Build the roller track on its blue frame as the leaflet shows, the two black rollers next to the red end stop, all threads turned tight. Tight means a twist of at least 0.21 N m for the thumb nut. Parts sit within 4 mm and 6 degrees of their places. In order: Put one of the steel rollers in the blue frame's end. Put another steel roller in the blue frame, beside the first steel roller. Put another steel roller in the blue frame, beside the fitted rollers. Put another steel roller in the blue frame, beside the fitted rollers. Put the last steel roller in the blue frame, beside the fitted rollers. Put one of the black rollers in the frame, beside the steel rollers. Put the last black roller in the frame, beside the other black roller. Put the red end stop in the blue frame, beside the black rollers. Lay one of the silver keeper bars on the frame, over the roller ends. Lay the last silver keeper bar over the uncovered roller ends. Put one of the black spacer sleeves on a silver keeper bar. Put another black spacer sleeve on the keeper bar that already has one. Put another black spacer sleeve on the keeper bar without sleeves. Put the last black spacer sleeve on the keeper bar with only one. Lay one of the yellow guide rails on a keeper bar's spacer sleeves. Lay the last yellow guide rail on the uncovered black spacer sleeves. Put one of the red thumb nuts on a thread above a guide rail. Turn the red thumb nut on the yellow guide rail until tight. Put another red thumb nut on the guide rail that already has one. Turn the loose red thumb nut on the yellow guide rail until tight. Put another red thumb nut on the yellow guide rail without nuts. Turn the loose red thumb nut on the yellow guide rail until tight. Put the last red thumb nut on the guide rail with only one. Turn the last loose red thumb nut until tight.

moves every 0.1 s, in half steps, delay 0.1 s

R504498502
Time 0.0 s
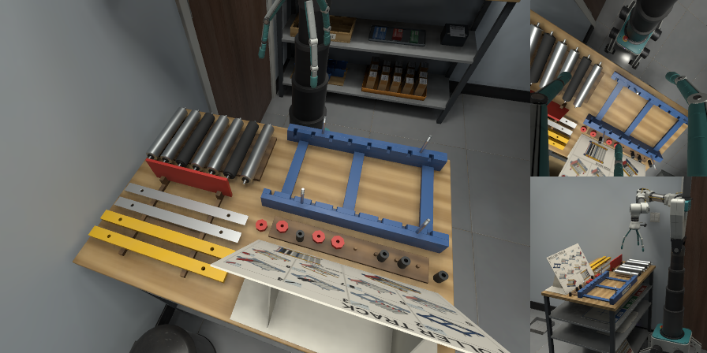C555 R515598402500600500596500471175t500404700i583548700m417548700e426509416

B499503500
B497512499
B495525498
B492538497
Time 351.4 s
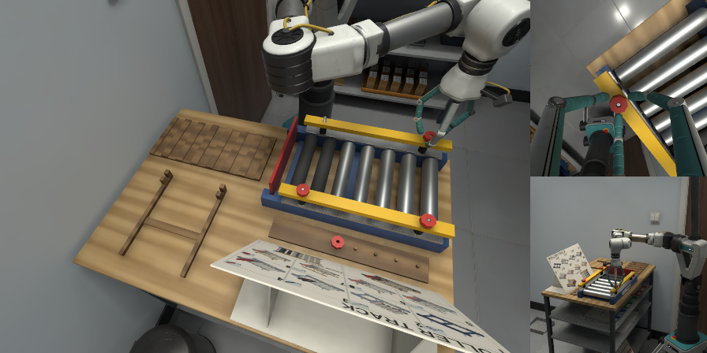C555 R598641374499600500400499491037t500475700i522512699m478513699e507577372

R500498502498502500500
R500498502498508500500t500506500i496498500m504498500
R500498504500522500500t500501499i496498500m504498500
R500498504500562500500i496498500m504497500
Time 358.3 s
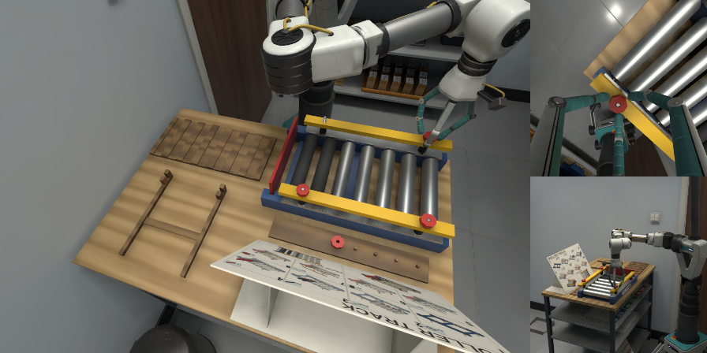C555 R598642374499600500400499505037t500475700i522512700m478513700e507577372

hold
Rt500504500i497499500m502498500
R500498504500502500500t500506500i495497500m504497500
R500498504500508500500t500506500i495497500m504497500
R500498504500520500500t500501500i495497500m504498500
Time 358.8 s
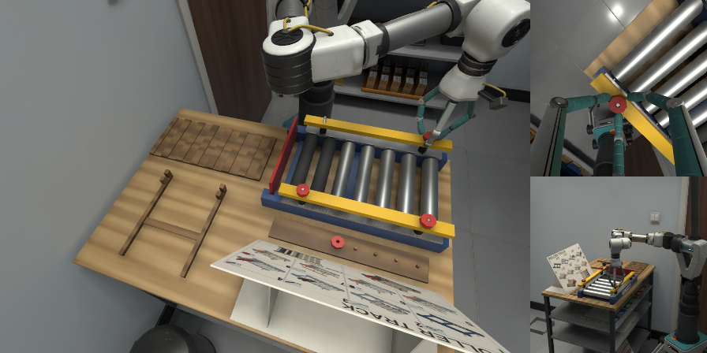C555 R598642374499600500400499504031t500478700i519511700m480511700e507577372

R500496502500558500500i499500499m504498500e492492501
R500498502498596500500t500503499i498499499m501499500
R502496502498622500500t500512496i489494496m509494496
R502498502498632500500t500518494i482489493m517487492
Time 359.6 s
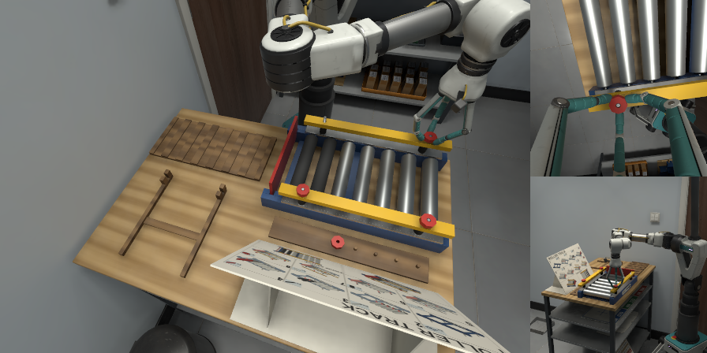C555 R598642374500600500455500589025t500481699i515510699m484511699e507576372

R500496502500636500500m516485493
R500496502500636500500
R500498502500636500500t500518494i481487492m519483491
R500498502500636500500t500516496i484488494m516484493e494492501
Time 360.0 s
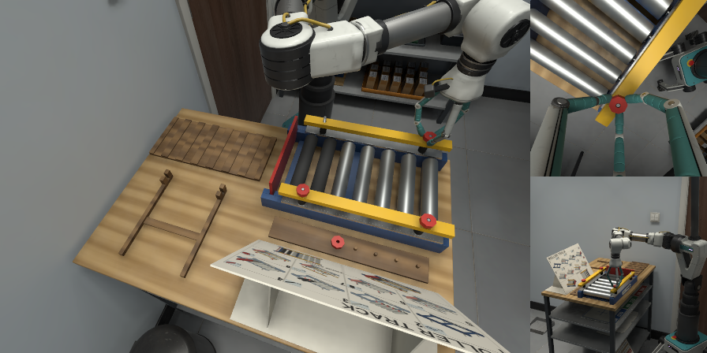C555 R598642374500600501534499594025t500481699i515510699m484511699e506575372

R500496502500636500500t500517495i481487493m518482492
R498496502500636500500t500520494i479485491m521481490
R498498502500636500500t500522492i476483489m523479488
R498498502500634500500
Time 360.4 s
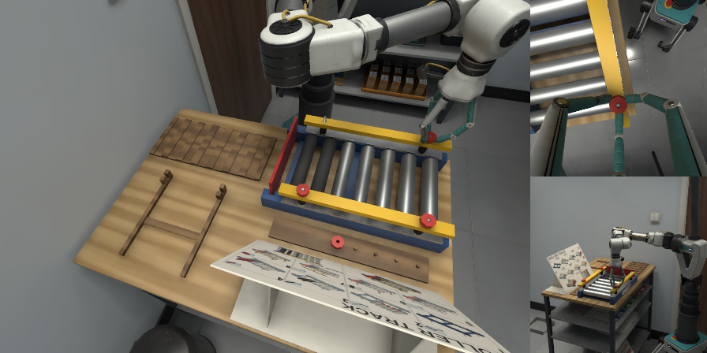C555 R598642374501600500591499541024t500481699i515510699m484511699e506574372

R498498502500634502500e502496500
R498496502500632502500t500521493i477483490
R498496502500616502500
R498496504500596500500e494492501
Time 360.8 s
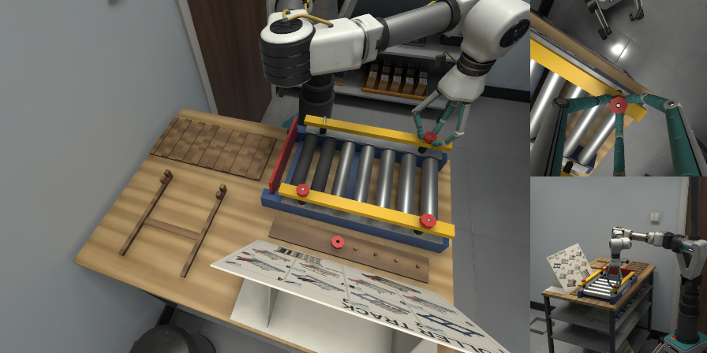C555 R598642374500600500593500463024t500481699i515510699m484511699e506573372

R498496504500580500500
R498496504500572500500m522478489
R498498504500572500500
R498496504500572500500
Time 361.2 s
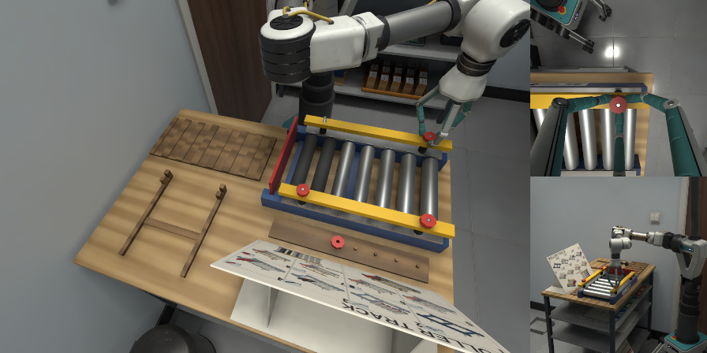C555 R598642374500600500561500421024t500481699i515509699m485511699e506572372

R498496504500572500500
R500496504500572502500i476485490m521477489e500494500
R499496506500572502500
R499496506500572502500
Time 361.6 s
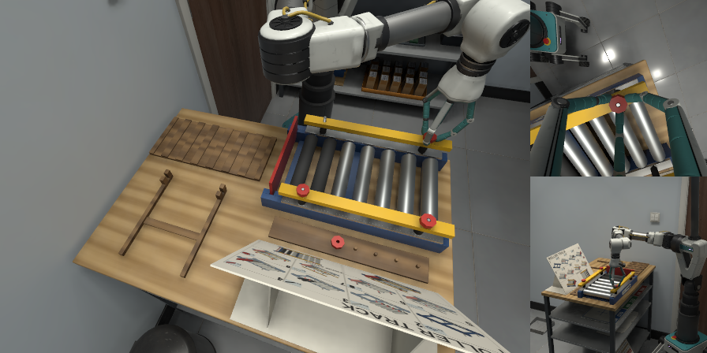C555 R598642374500600500523500403024t500481699i516509699m485510699e506572372

R499496506500572500500m520476489
R500496504500572500500
R500496504500572500500
R500496504500568500500e496492502
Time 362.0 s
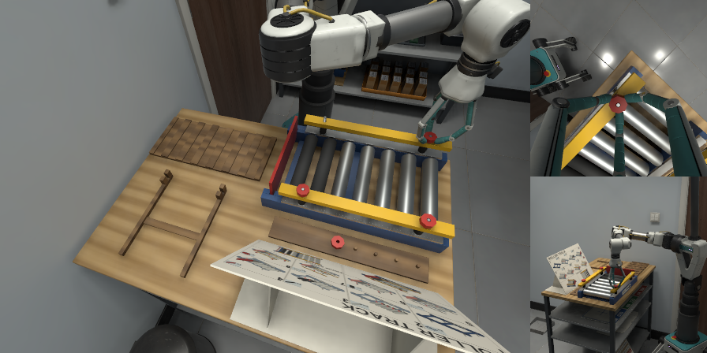C555 R598642374500600500481500402024t500481699i516508699m485511699e506571372

R499496506500556500500
R501496506500542500500i475488490m519475488
R502496504500530500500
R502496502498526500500i472488489m520482490
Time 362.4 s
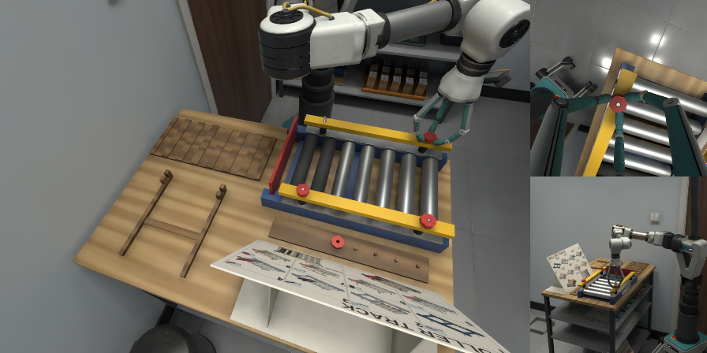C555 R598642374500600500448500414024t500481699i518507699m484505698e506570373

R502496502498524500500
R502496502500524500500m521486490
R502496502500526500500
R502496500500526500500
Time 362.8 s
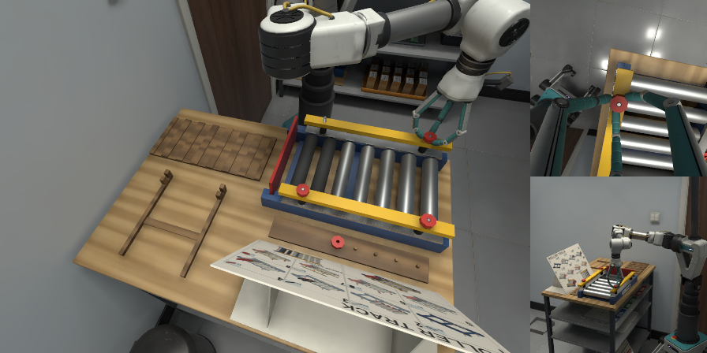C555 R598642375500600500437500423024t500481699i518507699m484504698e506570373

R502496500500526500500
R502496500500524500500
R500498502500500500500i470489489m521485491
hold
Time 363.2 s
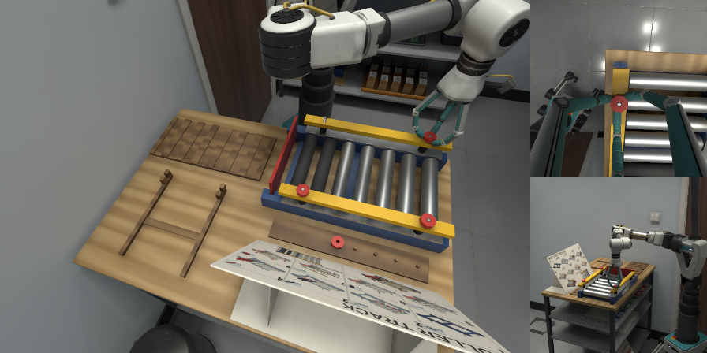C555 R598642375500600500426500432024t500481699i519506699m485506698e507570373

Ri469490488
hold
R500498502500500500500m521487490
Rt500518494i472490490m520488492
